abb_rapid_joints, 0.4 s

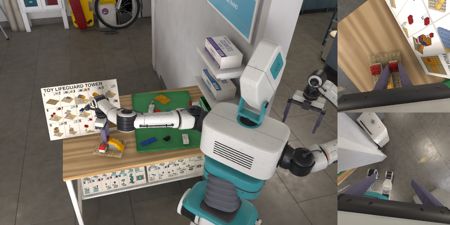R joints 107 42 -65 116 -61 115 -97, 330 -174 303, 0 0 -100, 0 -100 0, 128. L joints 80 140 -102 78 -79 74 50, -61 725 44, 0 0 -100, 91 41 0, 30. Torso joints 262. Base. Camera -912 -221 1246, 65 41 -64, 54 -84 2
T_ROB_R: MoveAbsJ [106.8,42.4,-65.3,115.5,-60.7,115.3,-97.3], vmax, fine, tool0;
T_ROB_R: g_MoveTo 128.0;
T_ROB_L: MoveAbsJ [80.3,139.8,-101.6,78.3,-78.6,74.0,50.3], vmax, fine, tool0;
T_ROB_L: g_MoveTo 30.3;
Set_torso [262.1];
Set_base [0.0,0.0,0.0];

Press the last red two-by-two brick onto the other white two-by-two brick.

T_ROB_L: MoveAbsJ [80.3,139.8,-101.7,78.3,-78.7,73.9,50.4], vmax, fine, tool0;
T_ROB_L: g_MoveTo 45.3;
Set_base [-0.1,0.1,0.0];
